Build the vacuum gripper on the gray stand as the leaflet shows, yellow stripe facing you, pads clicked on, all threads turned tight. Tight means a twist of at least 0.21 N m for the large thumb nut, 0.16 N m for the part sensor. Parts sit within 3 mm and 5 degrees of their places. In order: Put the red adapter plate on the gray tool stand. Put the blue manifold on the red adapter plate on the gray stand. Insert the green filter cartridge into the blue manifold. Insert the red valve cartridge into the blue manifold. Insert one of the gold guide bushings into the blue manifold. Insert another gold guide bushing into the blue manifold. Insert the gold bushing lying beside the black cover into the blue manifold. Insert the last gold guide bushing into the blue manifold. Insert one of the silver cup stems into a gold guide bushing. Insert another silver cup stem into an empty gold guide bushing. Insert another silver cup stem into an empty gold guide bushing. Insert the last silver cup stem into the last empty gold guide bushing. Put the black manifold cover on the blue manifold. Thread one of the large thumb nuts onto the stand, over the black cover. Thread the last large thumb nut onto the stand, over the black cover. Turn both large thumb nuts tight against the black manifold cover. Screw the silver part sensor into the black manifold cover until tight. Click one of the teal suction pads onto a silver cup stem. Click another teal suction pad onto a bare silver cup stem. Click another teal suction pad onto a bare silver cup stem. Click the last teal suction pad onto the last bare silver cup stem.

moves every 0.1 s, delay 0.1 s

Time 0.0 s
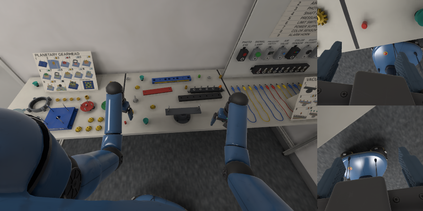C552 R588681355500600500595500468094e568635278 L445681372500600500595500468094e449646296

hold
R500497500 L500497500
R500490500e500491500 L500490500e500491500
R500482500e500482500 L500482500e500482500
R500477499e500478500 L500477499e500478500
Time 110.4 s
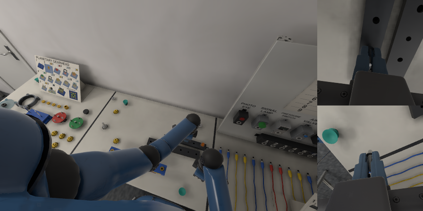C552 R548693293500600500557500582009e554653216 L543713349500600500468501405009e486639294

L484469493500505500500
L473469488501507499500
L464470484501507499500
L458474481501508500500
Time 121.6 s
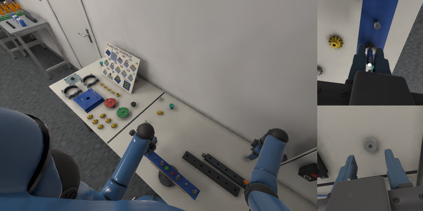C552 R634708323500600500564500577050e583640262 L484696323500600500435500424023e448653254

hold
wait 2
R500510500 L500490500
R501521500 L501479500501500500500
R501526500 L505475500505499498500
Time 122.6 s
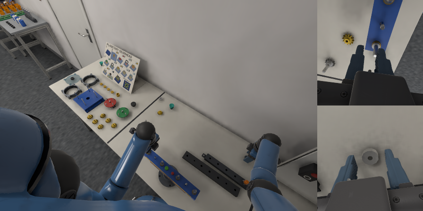C552 R634722323500600500564500577050e586637265 L493683322506599510436512424023e448654256

R500506501 L550502493498500498500
L549509492496499501500
R500500500 L547513492494499504500
L546515492493499505500
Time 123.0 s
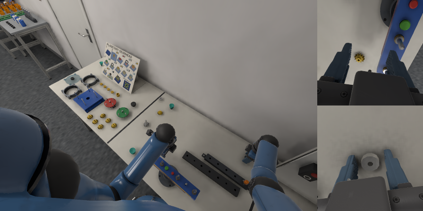C552 R634725323500600500564500577033e587636266 L515684319506600507437509423063e458653265

L546517492494499505500
L546519492
L545521493
L544523493499499500500
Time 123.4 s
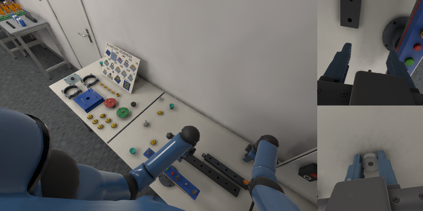C552 R634725323500600500564500577027e587637266 L535692315500600501437500422063e471650273

L544524494
L542524494
L538523495
L529520496
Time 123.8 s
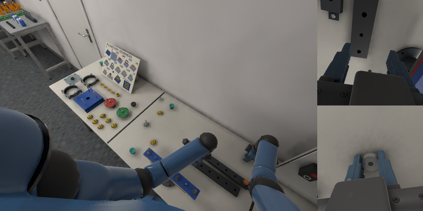C552 R634725323500600500564500577027e587637266 L554703313499600500438499422063e485645277

L518515497
L508508499
hold
hold
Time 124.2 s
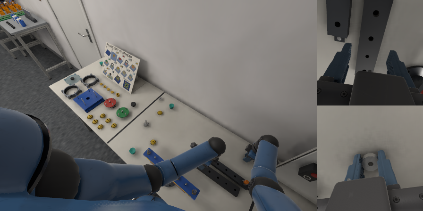C552 R634725323500600500564500577027e587636266 L561708312499600500438499422063e489643278

hold
hold
R499490499 L500511500
R496478498500497500500 L500522499
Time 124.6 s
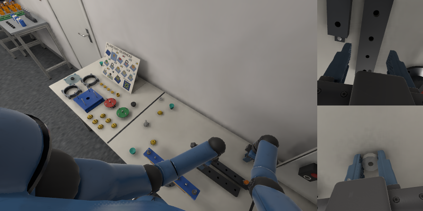C552 R634724323500600500564501577027e586637265 L561709312500600500438500422063e490643278

R487470496500492500500 L500527498
R478465494500489500500 L500527499
R472463492500486500500 L499523499
R469463491500485500500 L499517499501499499474
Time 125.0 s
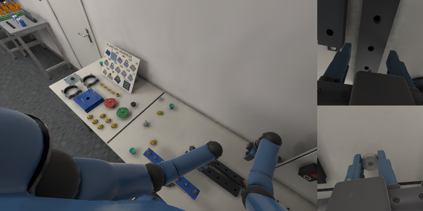C552 R627710321500600500554499584027e577644257 L561721311499600500438499422063e492642279

R468466490499486501500 L500510500
R469469491499487501500 L500503500500500500500
R475477493500489501500 L500500500
R482486495500493501500
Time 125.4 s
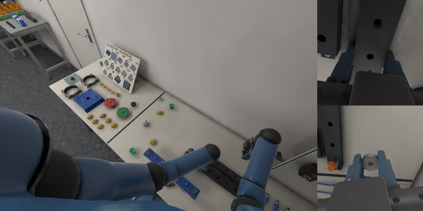C552 R614696317501600501535499594027e570648250 L561725311500600500438500421050e493641279

R490494497499496500500
hold
hold
L500489500
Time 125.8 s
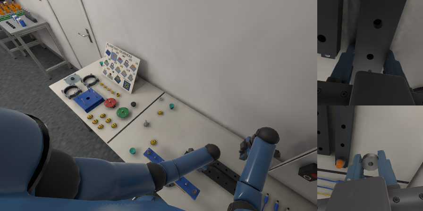C552 R610693316500600500530500595027e568649249 L561725311500600500438500421050e492641279

R500499500 L500479500
L497471500500499499500
L491467499500498499500
L482462498501497499500
